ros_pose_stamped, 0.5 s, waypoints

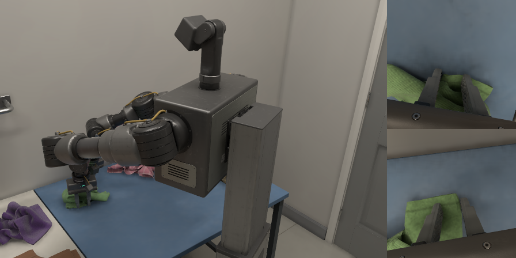R 671 -74 817, 33 -8 -94, -23 -97 0, 30. L 560 70 814, 6 -4 -100, 61 80 1, 32. Base. Camera -439 985 1755, 44 -80 -41, -87 -49 4
right_pose: {position: {x: 0.6711, y: -0.0735, z: 0.8172}, orientation: {x: 0.979, y: -0.115, z: 0.169, w: 0.022}}
right_gripper: {position: 0.0297}
left_pose: {position: {x: 0.5597, y: 0.0700, z: 0.8140}, orientation: {x: 0.320, y: 0.947, z: -0.007, w: 0.035}}
left_gripper: {position: 0.0323}
base: {forward: 0.0000, left: 0.0000, turn_left: 0.000}

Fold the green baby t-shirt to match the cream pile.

right_pose: {position: {x: 0.6730, y: -0.0707, z: 0.8134}, orientation: {x: 0.979, y: -0.114, z: 0.169, w: 0.024}}
right_gripper: {position: 0.0187}
left_pose: {position: {x: 0.5625, y: 0.0738, z: 0.8109}, orientation: {x: 0.320, y: 0.947, z: -0.012, w: 0.034}}
left_gripper: {position: 0.0193}
